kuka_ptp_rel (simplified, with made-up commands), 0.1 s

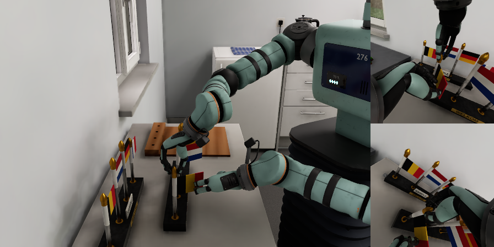R joints 72 17 -55 71 74 -132 147, 585 -61 166, 0 1 -100, 70 -71 -1, 9, tips 11 28 104, 20 50 105, 5 50 105. L joints 41 28 -56 98 13 -45 130, 516 -43 116, 19 -83 -53, -98 -22 0, 14, tips 12 -26 105, 18 -52 105, 4 -52 105. Torso joints 273. Base. Camera 841 601 589, -37 -85 -38, -92 40 -1

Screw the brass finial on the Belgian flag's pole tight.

R: PTP_REL {A1 0.38, A2 -1.36, A3 0.81, A4 -2.36, A5 1.43, A6 -2.68, A7 4.37}
R: GRIP(8.2)
R: SET_thumb({thumb_x -1.0, thumb_y -5.1, thumb_z 1.0})
R: SET_index({index_x 0.1, index_y 3.0, index_z 1.0})
R: SET_middle({middle_x 0.0, middle_y 3.0, middle_z 1.0})
L: GRIP(13.1)
